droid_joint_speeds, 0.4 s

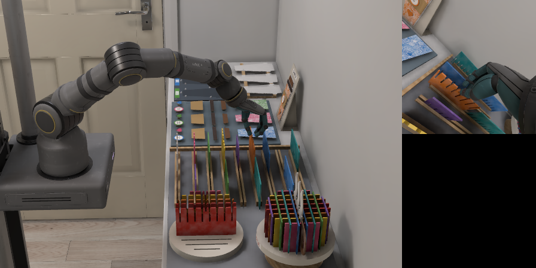R joints 30 47 60 95 -82 43 66, 584 121 919, 0 0 -100, 100 -1 0, 6, tips 13 30 105, 17 48 105, 3 49 105. Torso joints 529. Base. Camera 390 -1490 1811, 2 87 -49, 100 -3 0

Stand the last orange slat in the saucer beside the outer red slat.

[-0.06, 0.05, -0.12, 0.05, -0.14, -0.09, 0.15, 0.85, 0.002, -0.007, -0.001, 0.000, 0.007, -0.002, 0.002, 0.007, 0.000, 0.000, 0.000, 0.000, 0.000]
